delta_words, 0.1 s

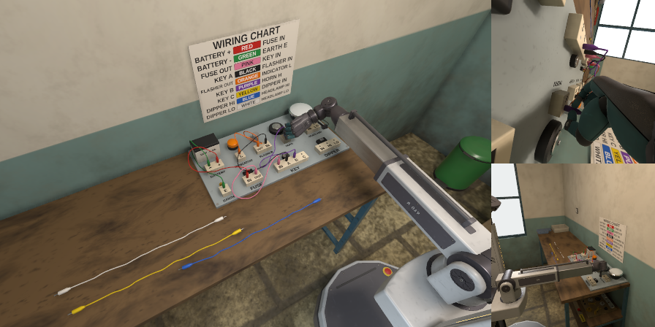R 154 788 855, -74 55 39, -47 0 -88, 0, tips 17 37 105, 19 56 103, 7 32 69, -8 29 63, -17 31 56. Base. Camera 841, -2 76 65, 100 3 0

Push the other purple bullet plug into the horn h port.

R up 2 tipaway 0t500503498i501497498m500500503r500501501l501500503 B500500500
